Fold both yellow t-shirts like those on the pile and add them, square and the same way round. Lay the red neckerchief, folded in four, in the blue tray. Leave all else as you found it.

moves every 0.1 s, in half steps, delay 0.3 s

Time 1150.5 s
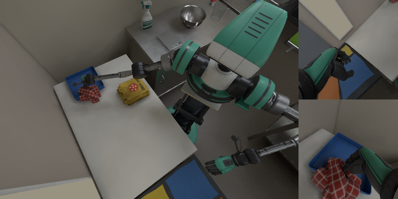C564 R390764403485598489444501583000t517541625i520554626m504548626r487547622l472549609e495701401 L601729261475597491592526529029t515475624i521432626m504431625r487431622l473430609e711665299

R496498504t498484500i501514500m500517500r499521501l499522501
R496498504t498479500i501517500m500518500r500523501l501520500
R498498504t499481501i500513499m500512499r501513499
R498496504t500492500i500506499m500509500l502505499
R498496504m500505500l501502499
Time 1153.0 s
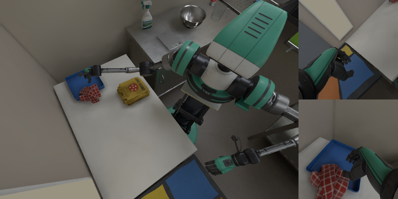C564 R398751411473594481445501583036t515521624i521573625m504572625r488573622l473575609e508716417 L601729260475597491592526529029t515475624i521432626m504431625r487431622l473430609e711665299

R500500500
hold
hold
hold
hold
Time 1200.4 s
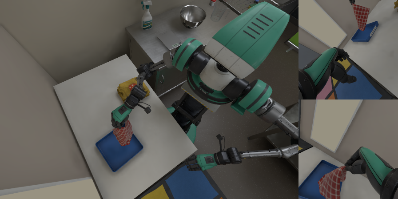C564 R472702305486593466425467442000t509540625i517549625m503553627r487547621l473549609e505711408 L575729265475596487596526509076t515499625i521408626m504408626r488407622l473406608e692668278

R500498496500504500500 L437494530478506501500
R498498496500504500500 L435494534476508499500
R498498496500504500500 L435494536476508499500
R498498494500504500500 L435494536476508501500
R498498494500504500500 L437496536476508501500e417524477
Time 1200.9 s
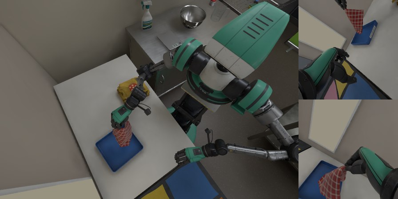C564 R471701304485593466423467445000t509540625i517549625m503553627r487547621l473549609e505711406 L559727272474592471596526499077t515499625i521407626m504407625r487407622l473407608e677674269

R498498496500504500500 L439496538478508499500e415520481
R498500496500504500500 L439494540478508499500e417520485
R500500496500504500500 L441496542476508501500e416522493
R500498496500506500500 L443496542476508501500e418520497
R498496496 L443496544478508501500e416518503
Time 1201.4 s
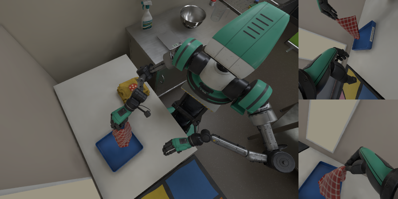C564 R471701303483593467421467448000t509540625i517549625m503553627r487547621l473549609e505711403 L542726281473585455596524487077t515499625i521407626m504407625r487407622l473407608e656681263

R498498494500504500500 L445496546480508501500e420518507
R498498494500504500500 L447496546480508505500e424516512
R500498496500504500500 L447496546480508507500
R500498496500504500500 L448496548482508507500
R498498496500506500500 L448496548482508505500
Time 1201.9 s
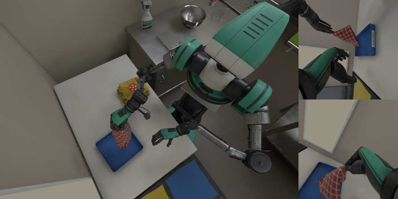C564 R470701301482593468419468451000t509540625i517549625m503553627r487547621l473549609e505711401 L527725292468574441595521476077t515499625i521407626m504407625r487407622l473407608e634686263

R498498496 L450498550482508505500
R498498496500504500500 L450498550482508507500e435506528
R498498494500504500500 L450496552482508507500e437502530
R500498494500504500500 L450494552482508507500e439502534
R500498496500504502500 L452496554484510507500e443506536
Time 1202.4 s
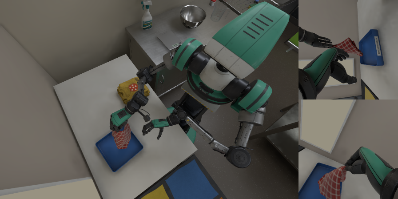C564 R470701300481593469417468454000t509540625i517549625m503553627r487547621l473549609e505710398 L512724304461562432592520466077t515499625i521407626m504407625r487407622l473407608e616689270

R498498496500506502500 L454498552484508507500e447504536
R498498496 L458498549484508505500
R498496496500504500500 L461494545486508504500
R500498496 L467496541488506504500
R500498496500502500500 L473498535488506504500
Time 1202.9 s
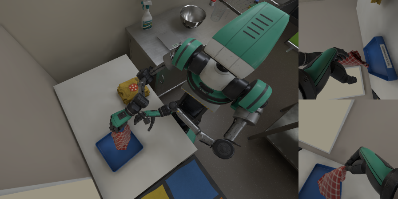C564 R469701299479593470416467458000t509540625i517549625m503553627r487547621l473549609e505710396 L500722316454550427588519457077t515499625i521407626m504407625r487407622l473407608e603690277

R500500498500502500500 L477498531490504504500
R500500498500502500500 L481498525492504502500
R500500498500502500500 L487500520
R500498500 L490500512496502502500
L494498508
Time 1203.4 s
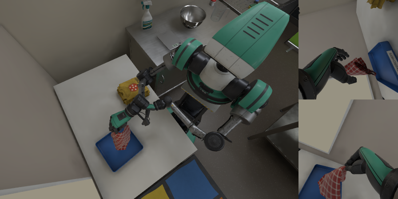C564 R469700298479593470415467459000t509540625i517549625m503553627r487547621l473549609e505710395 L492721326449540424586517451077t515499625i521407626m504407625r487407622l473407608e593691287

hold
hold
hold
hold
hold
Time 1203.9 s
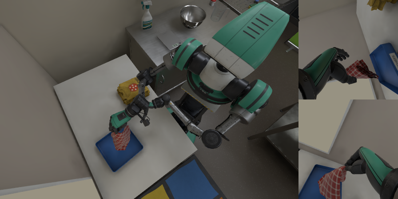C564 R469700298478593470414467460000t509540625i517549625m503553627r487547621l473549609e505710394 L490721328448538424585517450077t515499625i521407626m504407625r487407622l473407608e591691289

hold
hold
hold
hold
hold
L500500500t500501500i500498500l500501501
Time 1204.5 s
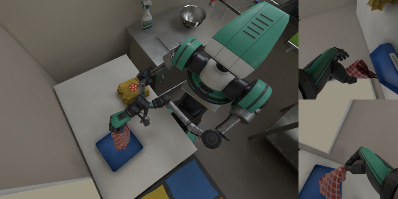C564 R469700298478593471414467460000t509540625i517549625m503553627r487547621l473549609e505710394 L490721328448538424585517450078t514500625i521407626m504407625r487407622l473407608e591691289

L500500498t500496500i500504500m500505500r500504500l500505502
L498500494t501491500i500509500l500504501e500492496
L494500488m500505500r500504500l500504501
L489500484t500497500i500503500m500504500r500504500
L487500478i500499500m500501500r500504500
L485500472t500492500i500503500m500503500
L481502469t500501500i500499500m500501500
L479502467t500492499i500504499m500504499
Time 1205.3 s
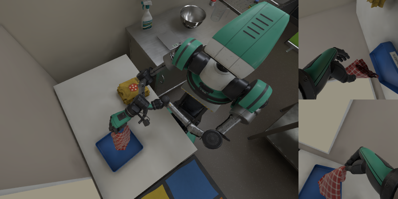C564 R469700298478593470414467460000t509540625i517549625m503553627r487547621l473549609e505710394 L488721325448538424585517450063t515492625i521415626m504414626r487413622l474416611e591690288

L479502467t500503500i500500499m500500499
L479504467m500499500
L481506469t500504500i500498500e502492494
L483506471
L485506476
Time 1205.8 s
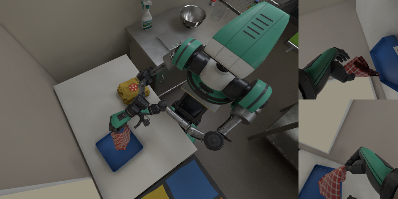C564 R469700298478593471414467460000t509540625i517549625m503553627r487547621l473549609e505710394 L483722316448538424585516450059t515489625i521416625m504416625r487414622l474416611e592689286

L489506482
L494504488
L496500494
L498500498
hold
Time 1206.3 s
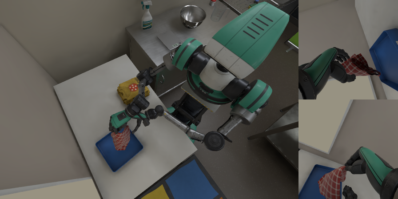C564 R469700298478593471414467460000t509540625i517549625m503553627r487547621l473549609e505710394 L480724310448538424585517450061t515491625i521416625m504415625r487414622l474416611e593689286

hold
Lt500495500i500505500m500505500r500505500l499498499
L500500498l499498499
L498500498t500495500i500505500m500505500r500505500l499498498
L496500498t500496500i500505500m500505500r500505500l499497498
L498500498t500496500i500505500m500505500r500505500
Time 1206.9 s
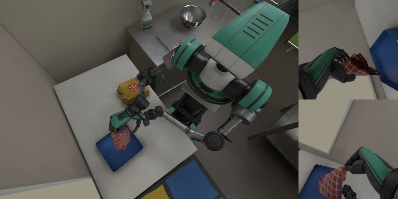C564 R469700298478593470414467460000t509540625i517549625m503553627r487547621l473549609e505710394 L479724310448538424585517450053t515487625i521419625m504419625r487418622l474417611e593689286

L498500498t500496500i500505500m500505500r500506500l499503500
Lt500496500i500505500m500505500r500506500l500505500
Lt500496500i500504500m500505500r500506500l500505500
Lt500496500i500504500m500505500r500506500l500504500
Lt500496500i500504500m500505500r500506500l500505500
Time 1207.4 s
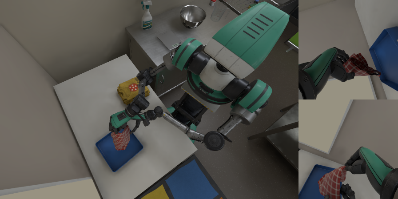C564 R469700298478593471414467460000t509540625i517549625m503553627r487547621l473549609e505710394 L478724309448538424585517450040t515481625i521427625m504427625r488427622l472418609e592689286

Lt500495500i500504500m500505500r500506500l500505500
Lt500495500i500504500m500505500r500506500l500505500
Lt500495500i500504500m500505500r500506500l500505500
Lt500495500i500504500m500505500r500506499l500505500
Lt499495500i500504500m500505500r500506499l500505500
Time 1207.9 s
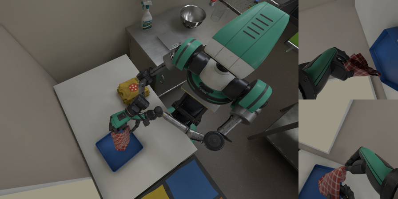C564 R469700298478593471414467460000t509540625i517549625m503553627r487547621l473549609e505710394 L478724309448538424585517450026t515475625i521433625m504435625r488436622l472426609e592689286

Lt499495500i500504500m500505500r500506500l500505500
Lt500495500i500504500m500505500l500505500
Lt500494500i500505500m500505500r500505500l500505500
Lt500494500i500505500m500505500r500506500l500505500
Lt500494500i500505500m500505500r500506500l500505500
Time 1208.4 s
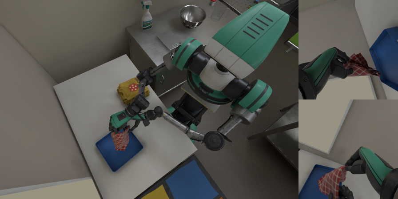C564 R469700298478593471414467460000t509540625i517549625m503553627r487547621l473549609e505710394 L478724309448538424585517450011t515467625i521440625m504443625r487445622l472434609e592689286

Lt500494500i500505500m500506500l500506500
Lt500493500i500505500m500506500l501506500
Lt500492499i500506499l501506500
Lt500496498i500507498l500506500
Lt500490497i499506498m501505497l500506500
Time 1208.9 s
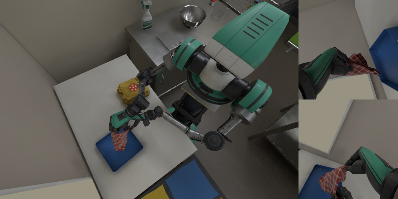C564 R469700298478593471414467460000t509540625i517549625m503553627r487547621l473549609e505710394 L478724309448538424585517450000t515461626i521446626m504449627r487452622l472443609e592689286

Lt501481493i499510496m501507496
Lt502472489i498513494m501509495
Lt502471488i498515494
hold
hold
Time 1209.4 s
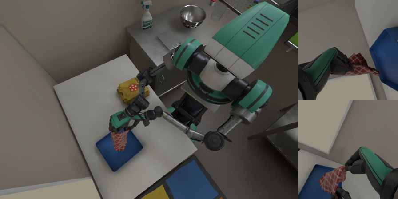C564 R469700298478593471414467460000t509540625i517549625m503553627r487547621l473549609e505710394 L478724309448538424585517450000t515461626i521447626m503450627r487453622l472451609e592689286

hold
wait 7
R500498498500498500500
R498498498500496500500 L500498500502502500500
R496498500502494500500
R496500500502492502500 L500498500502502502500
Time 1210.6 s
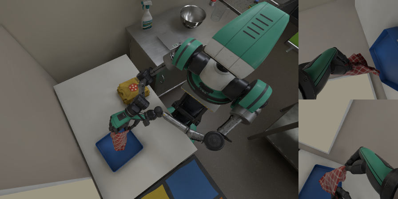C564 R469700298479593470415467459000t509540625i517549625m503553627r487547621l473549609e505710394 L478724309448538424585517450000t515460626i519446626m503450627r487453622l472451609e592689286

R496498498502490502500 L500498502504502502500
R494498498502488502500 L498498502506502502500
R494498498502486502500 L498496502506502502500
R492500498502482504500 L498496500506502502500
R492500498502480504500 L498496500506504502500
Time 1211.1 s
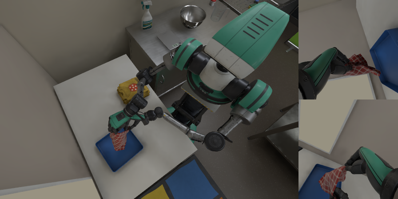C564 R468700297480593470418467452000t509540625i517549625m503553627r487547621l473549609e504709396 L478724309446540426584519449000t515460625i519446626m503450627r487453622l472451609e593689285

R490500498502480504500 L498496500506504502500
R490500498502478504500 L498494500508504502500
R488498498504478504500 L498494502508504502500
R488498498504478504500 L498494502508504502500
R488500496502478504500 L496494502508506504500
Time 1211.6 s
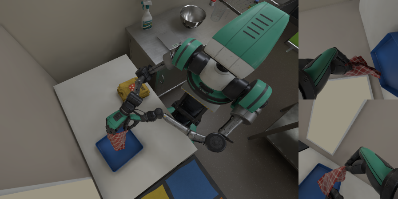C564 R465701297482593469430466438000t509540625i517549625m503553627r487547621l473549609e503708400 L477723310443544430582523448000t515460625i519446626m503450627r487453622l472451609e594689284

R488500496502478504500 L496494500508506504500
R488500496502478506500 L498494500508506502500
R488500496502478506500 L498494500508506502500
R488502498502478506500 L498494500510506504500
R488502498502478506500 L496494502510508504500
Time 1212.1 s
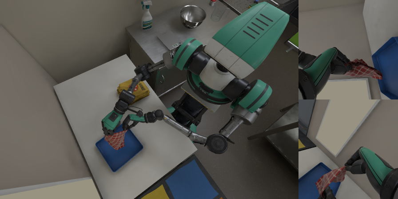C564 R462701296485594468443465425000t508540625i517549625m503553627r487547621l473549609e501706402 L476722310439547436579529446000t515460625i519446626m503450627r487452622l472451609e596689283

R486504496500478506500 L496494502508508502500
R486504496500478506500 L496494500508506502500
R486502496502480506500 L498494500508506502500e504494494
R488502496502480506500 L498494500510508502500
R488504496502478506500 L496494500512510500500
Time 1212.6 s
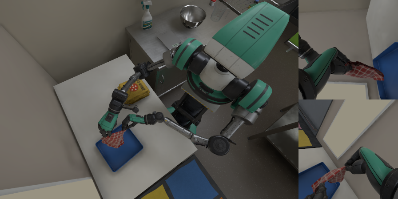C564 R459702295486593466462464415000t508540625i518549625m503553627r487547621l473549609e499703403 L475720311434550444575534443000t515460625i519446626m503450627r487452622l472451609e597690281

R486506498502478508500 L496494500512510500500
R486506498502480508500 L496492500512510500500
R486506496502480508500 L496494500514510498500
R486506496502480508500 L496494500514510498500
R486508496502478510500 L496492502512510500500
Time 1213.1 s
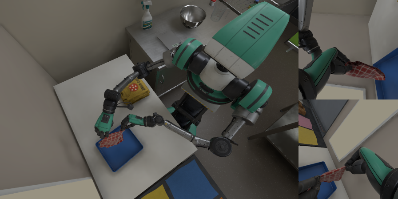C564 R455704294487593466483464408000t508540625i518549625m503553627r487547621l473549609e498700402 L474719311430556456570541441000t515460625i519446626m503450627r487452622l472451609e599688279

R486510498502478510500 L496492502512510498500
R486508498502480510500 L496492500512512498500
R486508498502482510500 L496492500514512496500
R484510497502482512500 L494490500514512492500
R484512499504482514500 L492488502514514490500
